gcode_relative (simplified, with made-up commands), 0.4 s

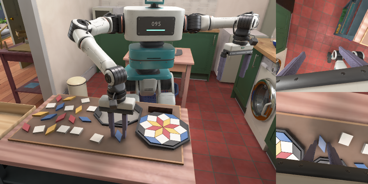R 577 -213 25, 0 0 -100, -28 -96 0, 38. L 350 360 166, 0 0 -100, 20 -98 0, 128. Base. Camera 1180 -199 545, -88 9 -48, 10 100 1

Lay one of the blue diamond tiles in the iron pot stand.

T1 G91 G1 X0.0 Y-0.1 Z0.2 A0.0 B0.0 C0.0 S23.0
